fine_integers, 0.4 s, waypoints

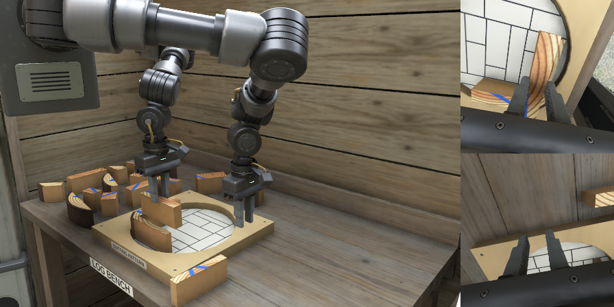R 438 -236 109, 0 0 -100, -94 -34 0, 25. L 273 -75 148, 0 0 -100, -94 -35 0, 24. Base. Camera 6 -1035 556, 42 86 -29, 89 -45 -1
43808,-23620,10942,-25737,17969,0,2513,27326,-7509,14765,-25758,17956,-19,2427,0,0,0

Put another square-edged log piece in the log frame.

43792,-23591,10918,-25729,17971,-4,2513,26947,-7389,10122,-25677,18068,-20,1445,23,0,0
